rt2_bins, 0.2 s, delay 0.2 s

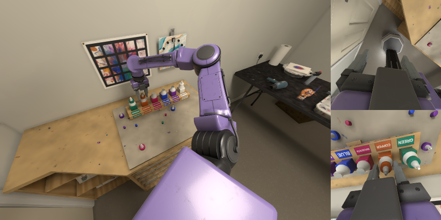R 545 -394 1010, 0 0 -100, 41 91 0, 43. L 360 201 1229, 0 0 -100, 0 -100 0, 94. Base. Head -52 48. Camera 98 -62 1480, 41 -52 -75, -79 -62 0

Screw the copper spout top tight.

0 128 128 128 128 128 129 254 128 128 128 128 128 128 0 128 128 128 128 128
